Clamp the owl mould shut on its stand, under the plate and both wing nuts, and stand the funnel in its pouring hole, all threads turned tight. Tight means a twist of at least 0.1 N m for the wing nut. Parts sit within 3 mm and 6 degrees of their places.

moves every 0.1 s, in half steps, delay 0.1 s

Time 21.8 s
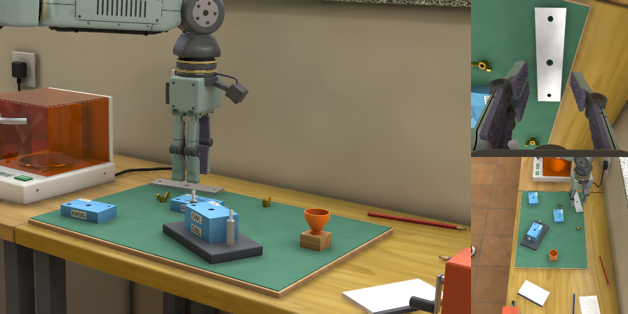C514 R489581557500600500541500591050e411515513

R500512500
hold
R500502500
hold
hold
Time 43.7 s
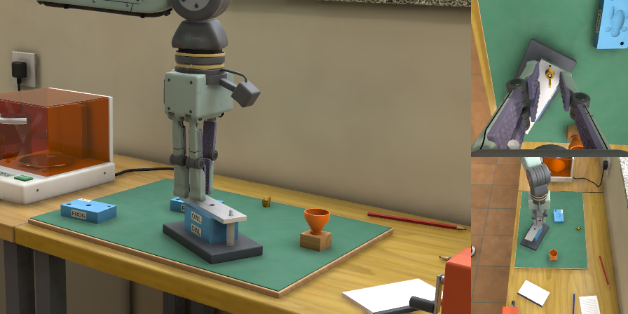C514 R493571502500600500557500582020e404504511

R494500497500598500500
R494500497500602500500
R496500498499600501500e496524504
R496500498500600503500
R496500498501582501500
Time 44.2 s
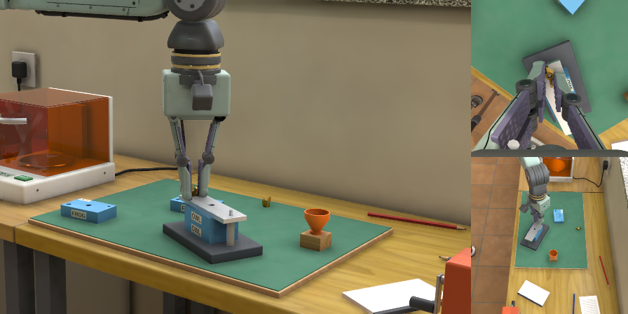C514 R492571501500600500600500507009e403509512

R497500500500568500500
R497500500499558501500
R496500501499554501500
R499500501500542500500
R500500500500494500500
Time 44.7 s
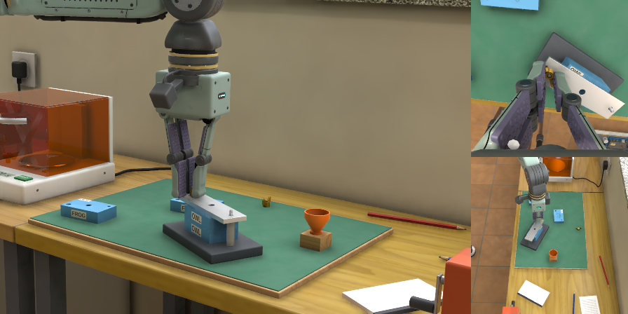C514 R491571501500600500587500451009e402512512

hold
hold
hold
hold
R499500501500536500495
R497500503500566500500
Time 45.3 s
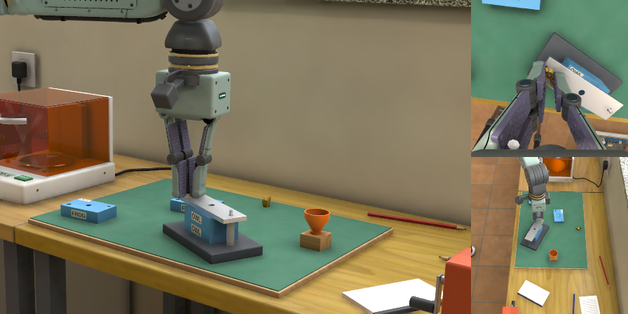C514 R491571501500600500589500455009e402512512

R499500501500554500500
hold
hold
hold
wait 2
R500500500500514500500
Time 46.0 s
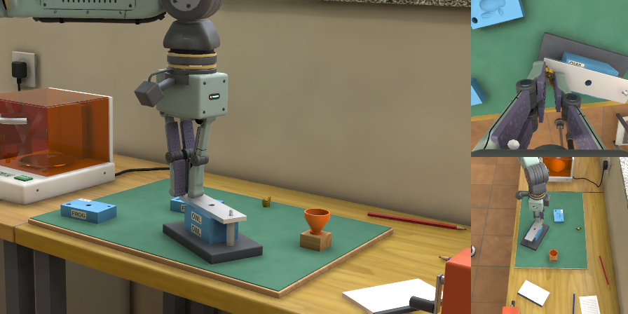C514 R491571502500600500572500430009e401513512

R500500500500522500500
R500500500500518500500
hold
hold
R501500499500502500520
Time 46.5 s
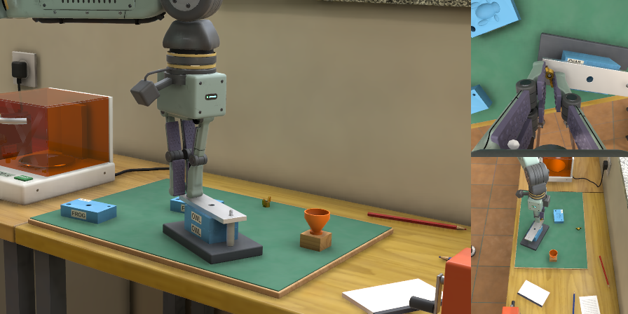C514 R491571502500600500564500423009e401513512

hold
R501498501
hold
hold
hold
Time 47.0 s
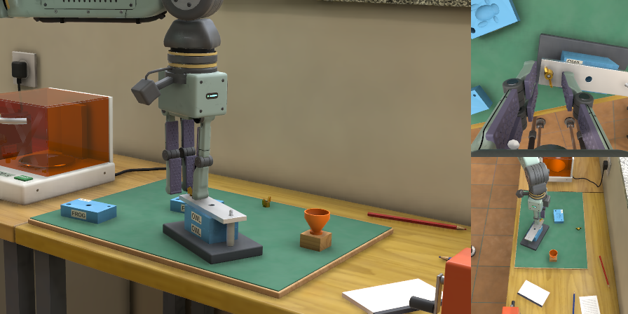C514 R491571502500600500564500423029e401513512

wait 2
R500486500500498500513
R504470504500492500500
R513458518500472500500
R525458534500452500500
R534472550500430500500
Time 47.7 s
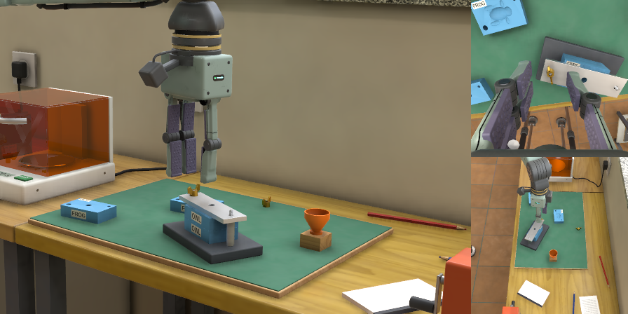C514 R493564504500600500574500432042e403510512

R542490562500412500500
R548506567500404500500
R548512567501402499500
R546516569501402499500
R546518569501402499500
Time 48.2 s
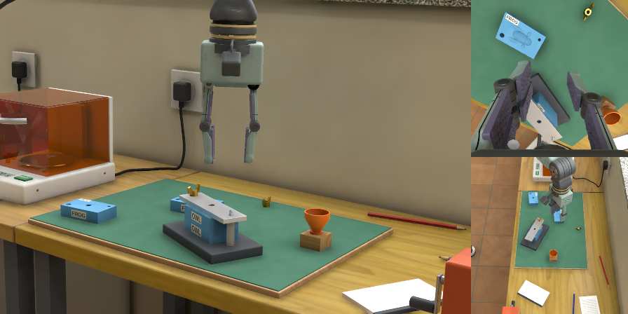C514 R504563521499600500600501508042e414506511

R548524567501404499500
R542528562501412499500
R534532550501430499500
R524532532501452499500
R513528518503474500500
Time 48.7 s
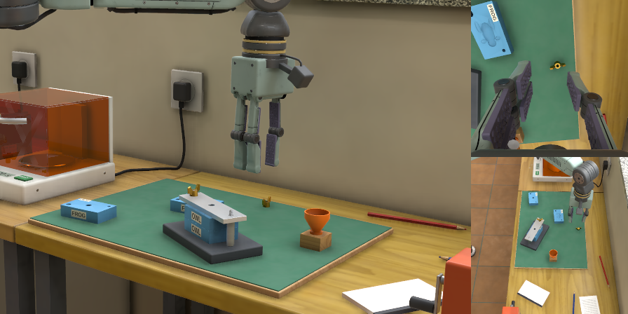C514 R515570536500600499566501575042e428509510

R504520507503490500500
R501510501
hold
hold
R500512500
R500526500
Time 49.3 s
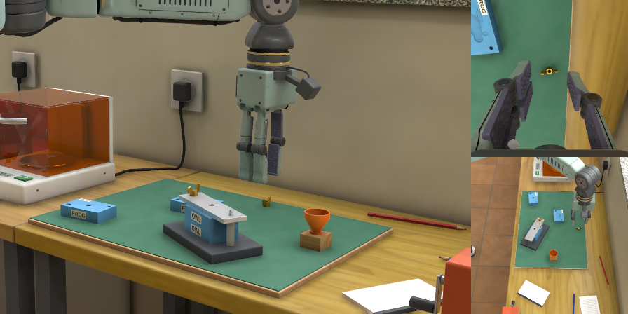C514 R516574538500600500560500580042e431511510

R501538499500502500500
R501542499
R501536499
R500522500500500500478
R500510500
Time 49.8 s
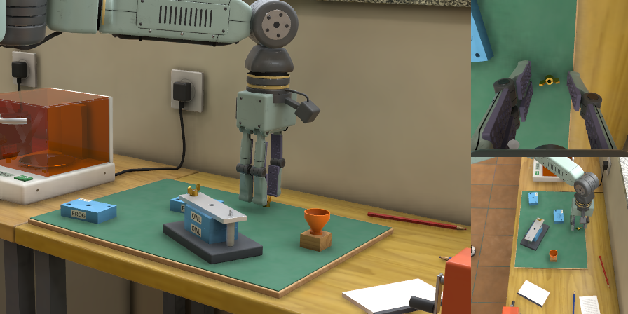C514 R517583538500600500561500579042e431516510

R500506500
hold
hold
R500500500500500497493
hold
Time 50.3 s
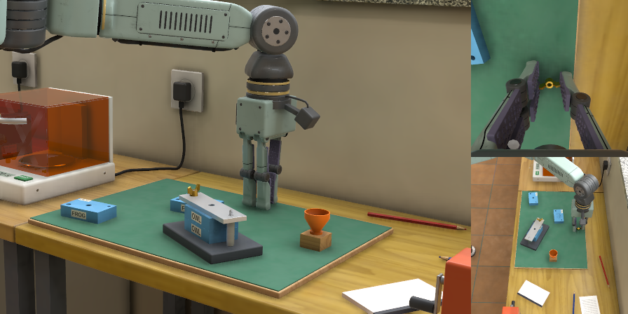C514 R517584538500600500561500579024e431516510

R500500500500500500500
R500498500
R499486499
R497472494500498500500
R495450477500494500500
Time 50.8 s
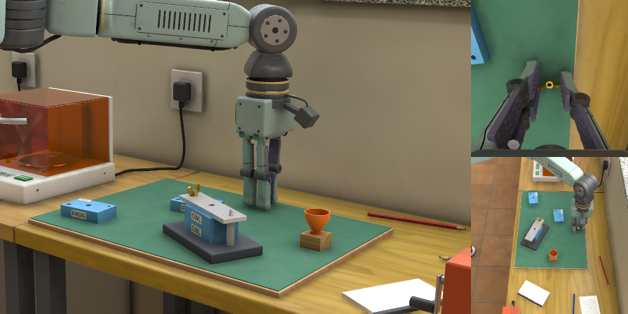C514 R517583537500600500561500579024e430516510

R489438456500488500500
R484442431500482500500
R479456411499476501500
R476470403499474501500
R475476398497472500500
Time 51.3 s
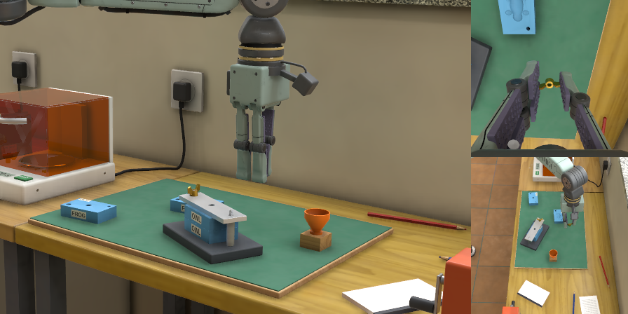C514 R513570523501600501550499587024e423507510

R475480395497472500500
R477482394497472500500
R477482397499472501500
R475486401499472501500e493482495
R480492418499476501500e497488497
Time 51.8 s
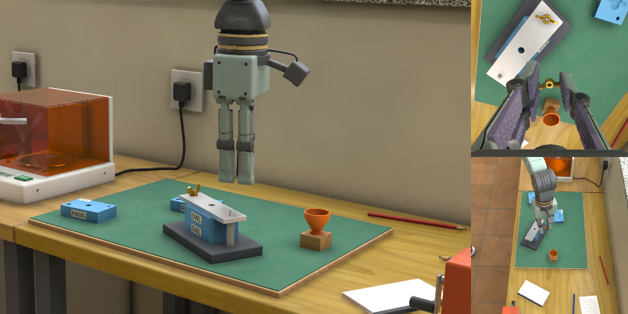C514 R507564496501600501526499596024e417499509

R486500440496484501500
R493504463497490500500
R497508481
R499506493
hold
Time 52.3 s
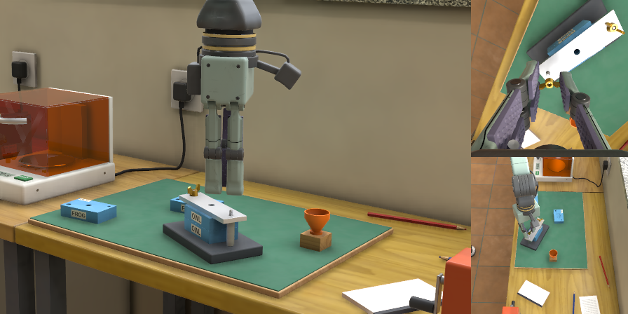C514 R503564482500600501513499599024e417497509

hold
hold
R500504500
R500508500
R501510499
R503510500499498501500
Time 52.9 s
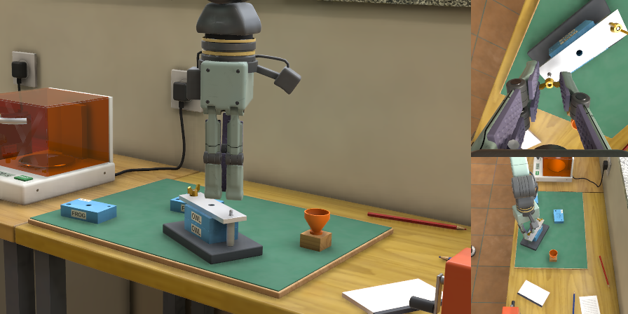C514 R503565482500600500513500599024e417498509

R500510500
R500510500
R500510500
R500510500
R500510500
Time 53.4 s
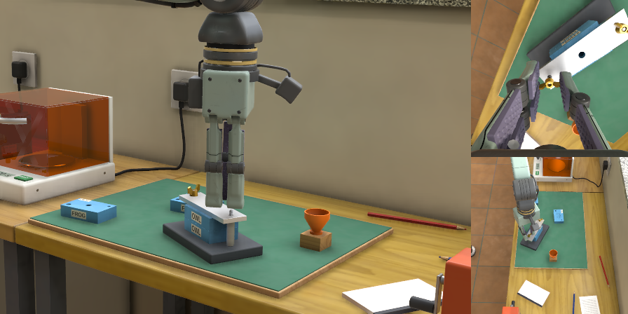C514 R503568482500600500512500599024e418499509

R500510500
R500510500
R500510500
hold
hold
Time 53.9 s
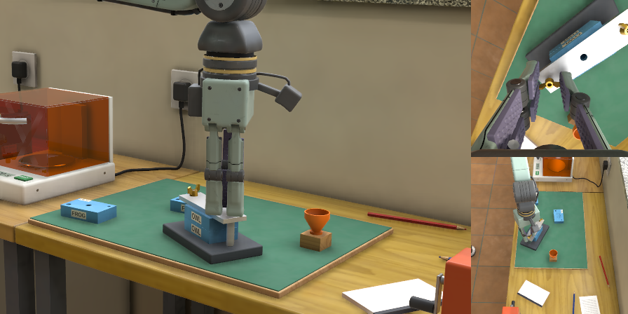C514 R503570482500600500512500599024e418500510

R503504503500550500500
R503502506500600500500
R504502507500620500500
R505502506500622500500
R507504505500622500500
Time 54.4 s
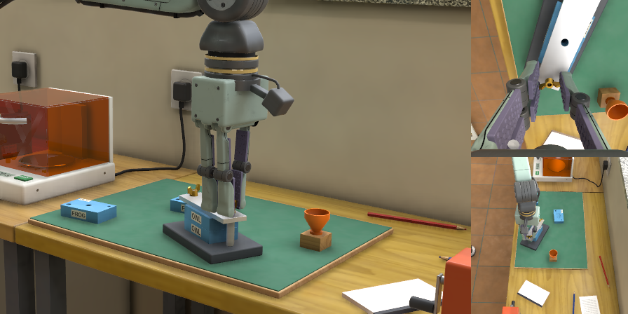C514 R504570483500600500572500569024e418504510

R507504505500622500500
R507504502500624500500
R507504502500622500500
R507504499500622500500
R507504499500622500500
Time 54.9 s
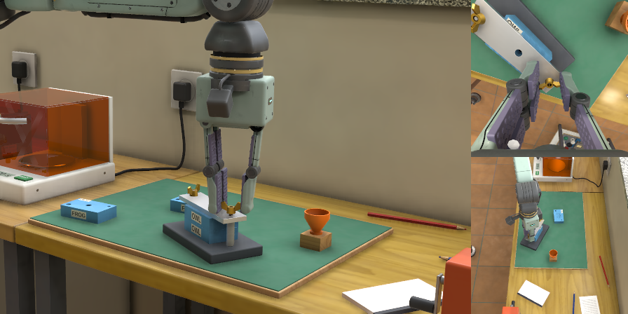C514 R505570483500600500594500465024e420509511

R506504497500624500500
R504504496500620500510
R504504496500592500500
R503502497500566500506
R500500500500534500500
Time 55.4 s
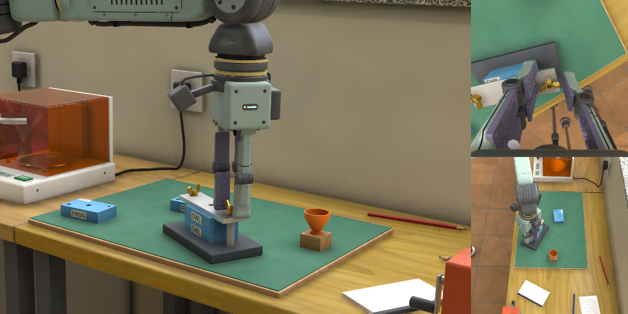C514 R507571482500600500523500403034e421514512

R500500500500504500500
R499500501500460500500
R497500503500424500500
R494500503500406500500
R494500503500404500500
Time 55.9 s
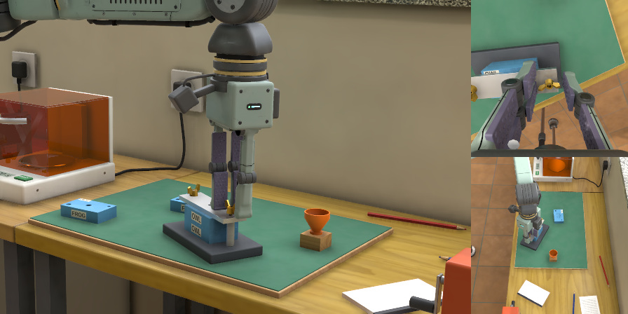C514 R506571482500600500548500412031e421513512

R496498501500402500500
R496500498500402500500e499492499
R497500497500402500500
R499500499500406500500
R499500499500426500500
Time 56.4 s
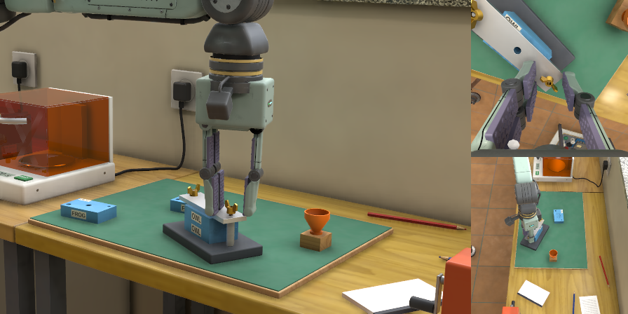C514 R505570482500600500599500484031e420510511

R500500497500448500500
R500500497500474500500
hold
hold
R500500500500500500500
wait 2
R497494494
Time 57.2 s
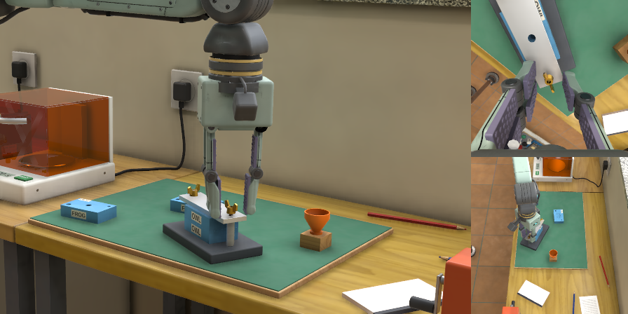C514 R505570482500600500599500516031e420508511

R495488486
R490488477
R484494474
R477498478500496500500
R471498486500490500500
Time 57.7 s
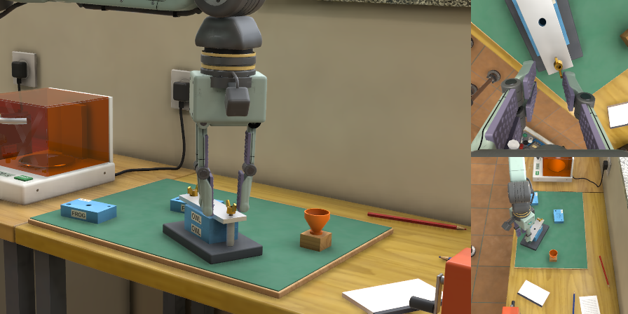C514 R502568477500600500599500516031e419506511

R467500500500488500500
R469500517499490501500
R480500532499490501500
R493500536500490500500
R508500533500490500500
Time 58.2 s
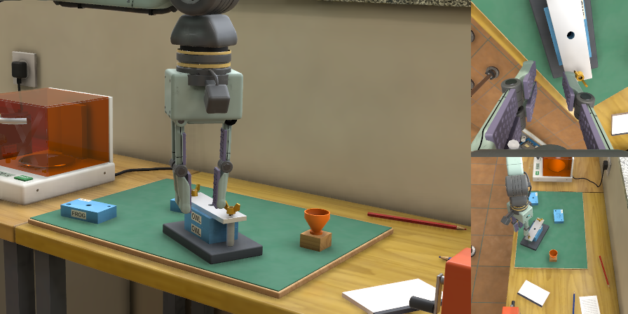C514 R496568480500600500597500526031e411506511

R523500525500488500500
R532502509500488500500
R536500492500490500500
R530500476501490501500
R520500466500490500500
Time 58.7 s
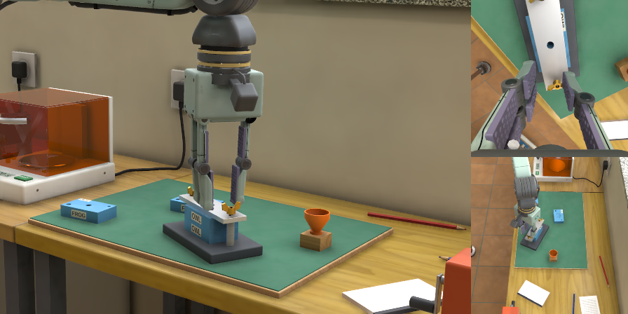C514 R502568483499600499594501535031e415506511

R508500461501490499500
R491500463501490499500
R477500475500490500500
R469500487497488500500
R467500505497488500500
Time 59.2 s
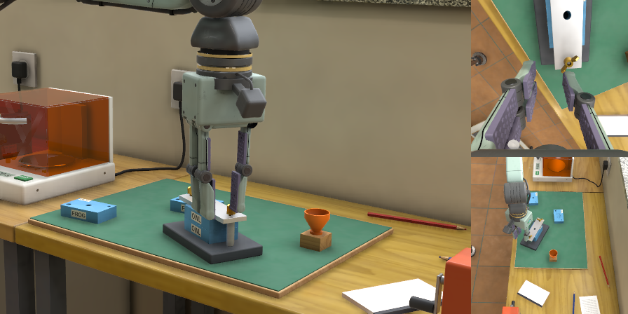C514 R501568475500600501590500544031e419504510

R472500523500490500500
R484500533500490500500
R497500535500490500500
R513502532500488500500
R524502521500488500500
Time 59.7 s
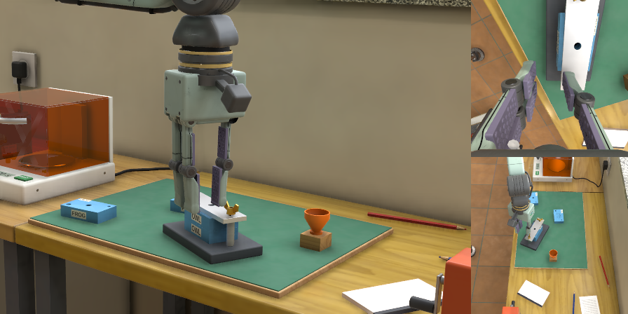C514 R496568481500600500585500553031e411504511

R534500504500490500500
R537500488500490500500
R531500472500490500500
R519500464501490499500
R502500463501490499500
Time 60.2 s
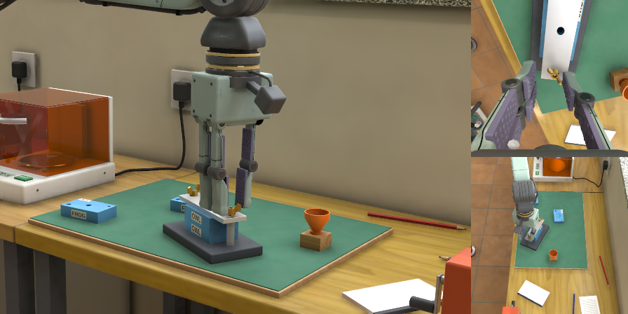C514 R504569479500600499579501561031e419504510

R489500467500490500500
R476500479500488500500
R466500493500488500500
R465498512500490500500
R472500526499490501500
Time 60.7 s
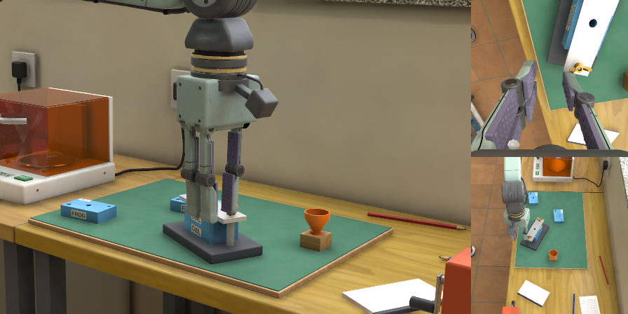C514 R500569474500600500573500569031e418502510

R484500533499490501500
R501500534500488500500
R519500526500488500500
R532502517500490500500
R537502499500490500500
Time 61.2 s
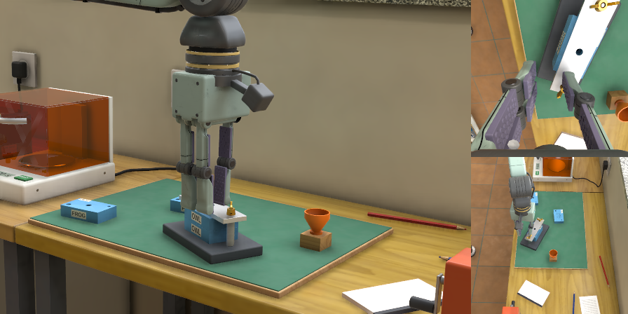C514 R499569481500600499565501576031e413502510

R536500483500490500500
R528500472501490499500
R517500465501490499500
R499500466500490500500
R484500471500488500500
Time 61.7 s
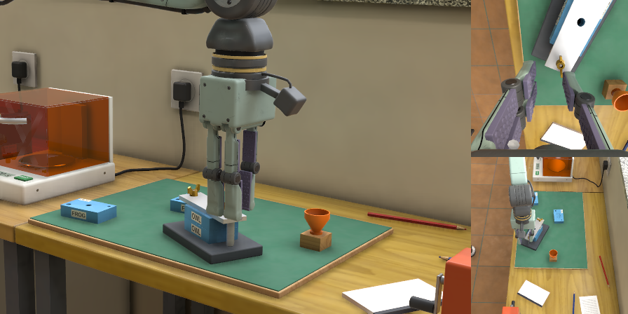C514 R506569476500600500558500582031e422501509

R471500483500490500500
R465500500500490500500
R467500517499490501500
R475500526499488501500e464508505
R490500531500488500500
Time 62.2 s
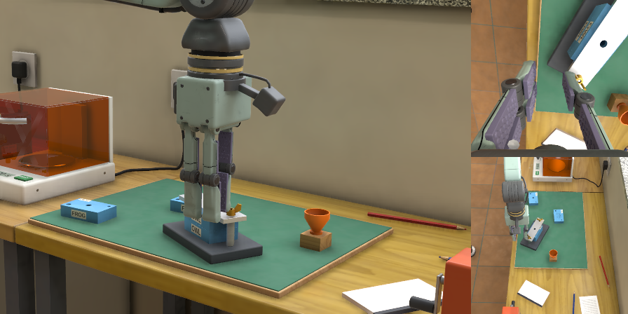C514 R499569475500600500549500587031e417499509

R505500533500490500500
R523500525500490500500
R536500513500490500500
R541502495500490500500
R538500482501488499500
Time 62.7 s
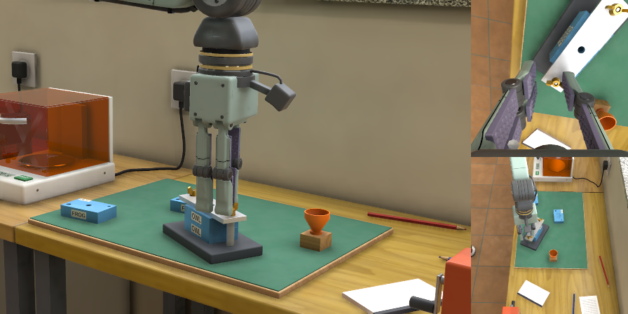C514 R503569481500600499541501591031e417501510

R525500472501488499500
R510500467500490500500
R493500469500490500500
R480500475500490500500
R468500489500490500500
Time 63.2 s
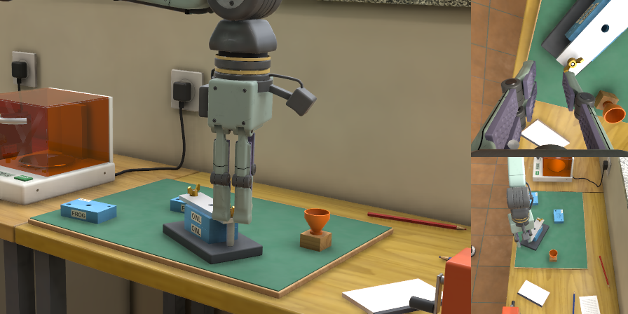C514 R506569473500600500531500595031e424500509

R464500502500490500500
R467500517500488500500
R475500526500490500500
R478500517500494500500
R478500509
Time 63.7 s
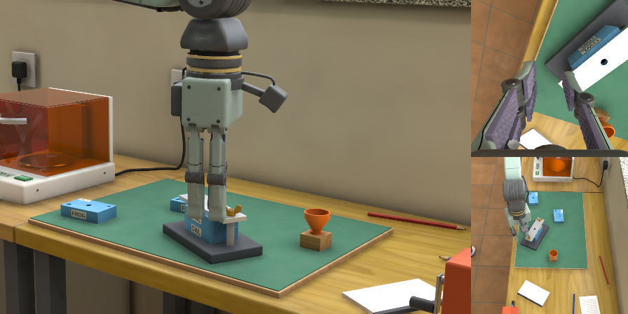C514 R498569476500600500522500598031e416498509

R493502525
R512504546
R532506536
R545506511
R541506495
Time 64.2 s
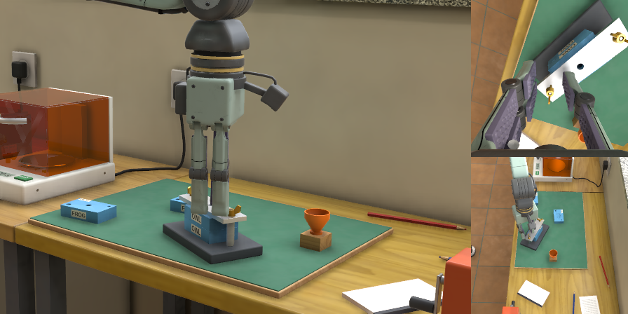C514 R501570483500600500521500598031e414500510

R532504490500500500500
R517502492
hold
hold
hold
R500500500500500500476
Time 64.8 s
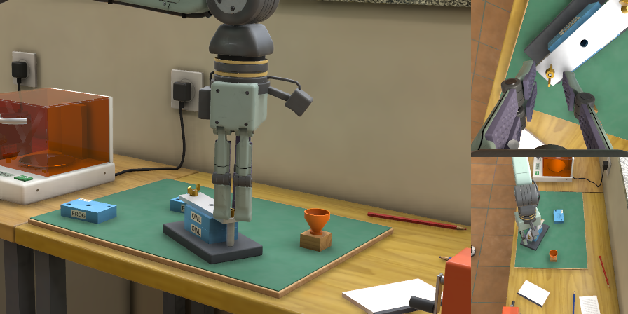C514 R506571481500600500522500598031e421500509

R500502500500506500500
R499502499500534500500
R497502497500564500500
R497500497500578500500
R497500497500582500500
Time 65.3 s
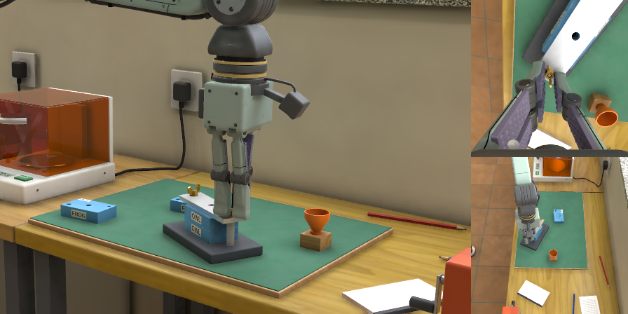C514 R506571481500600500551500586010e421502510

R497500497500580500500
R496500498500580500500
R496500498500572500500
R496500498500562500500
R497500500500544500500
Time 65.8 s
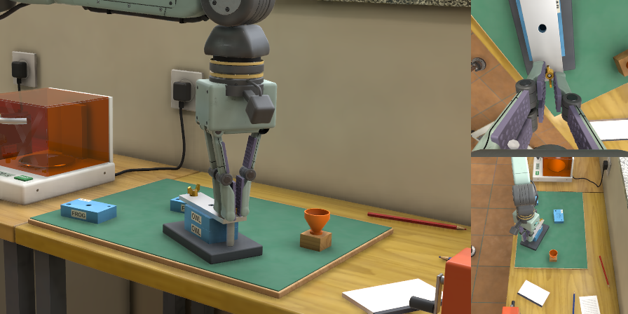C514 R505571480500600500595500533009e420506511

R497500500499530501500
R499500499499522501500
R499500499500518500500
R499500499500520500500
R497500500500520500500
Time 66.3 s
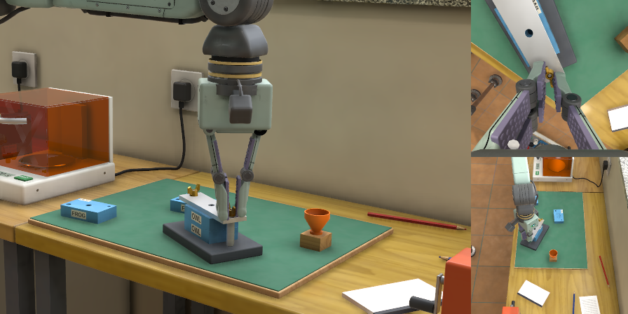C514 R505571480500600500600500508009e420507511

R497500500500520500500
R500500500500496500500
hold
hold
hold
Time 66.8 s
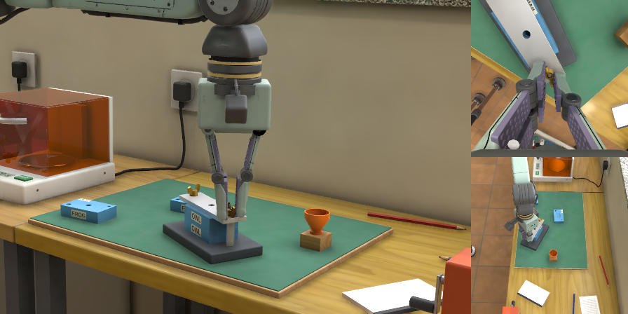C514 R505571480500600500600500504009e420508511

hold
R499500499500536500500
R497500500500568500500
R497500500500552500500
R500500500500520500495
hold
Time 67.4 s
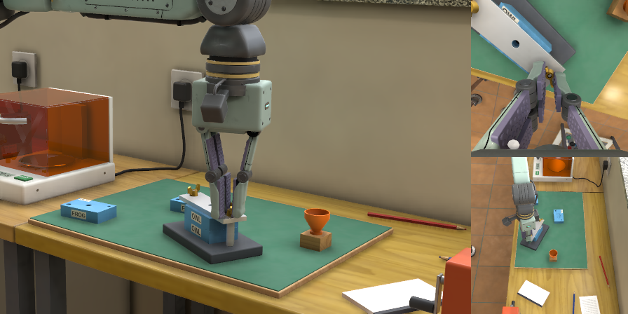C514 R504571480500600500596500472009e419509511

hold
hold
hold
R501500499500512500500
R501500499500522500500
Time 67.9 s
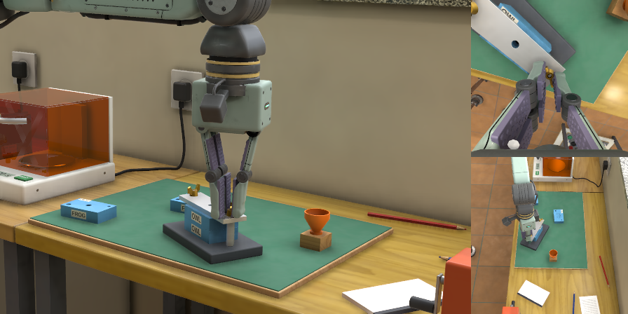C514 R504571480500600500596500471009e419509511

R501500499500518500500
hold
R501500499500504500500
hold
R500500500500500500500
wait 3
R500500500500500500520
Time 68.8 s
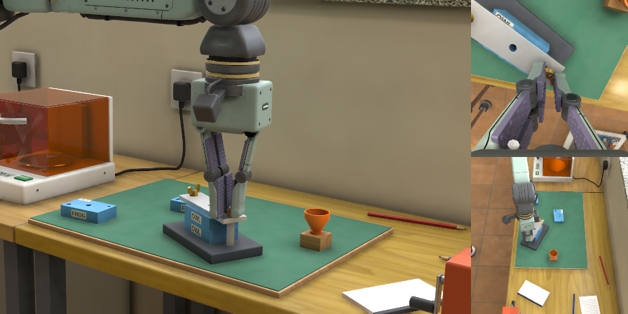C514 R504571480500600500593500462009e419510511

R501500499
R501498499500502500500
hold
hold
hold
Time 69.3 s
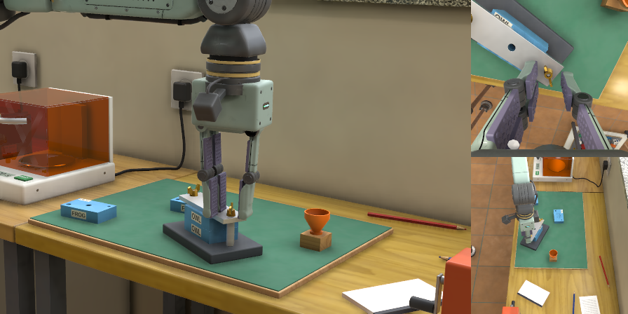C514 R504571480500600500592500461029e420509511

hold
hold
R504486502500500500519
R513470505
R536460516500498500500
R561460528500494500500
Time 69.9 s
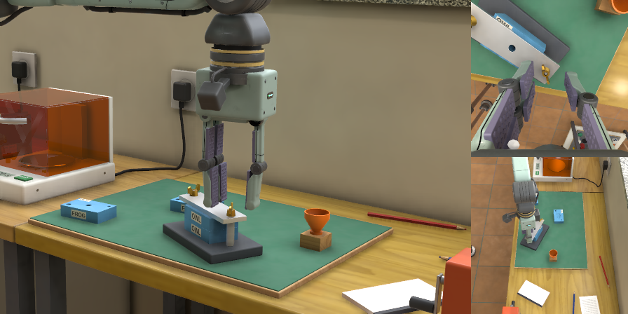C514 R506567481500600500592500462040e420508511

R587474540500492500500
R598492543500492500500
R590506540500492500500
R568514530501494499500
R540514520501496499500
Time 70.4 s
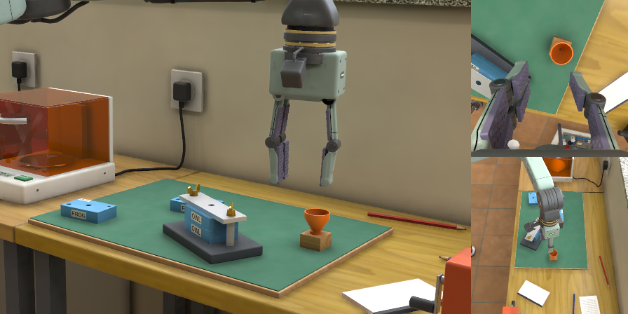C514 R529563491499600499595500468048e439507507

R518514511
R506508503
hold
R500500500
hold
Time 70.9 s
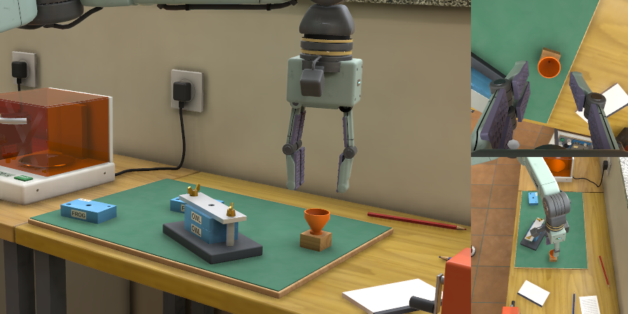C514 R532565493500600500595500469048e443508505

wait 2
R500512500
R500526500
R500540500
R500544500501498499500
R500536500
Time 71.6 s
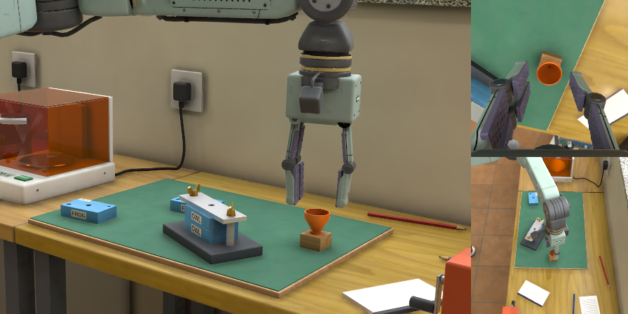C514 R532571493500600500595500469048e443511506

R499522501501500501482
R500512500
R500506500500500500500
hold
hold
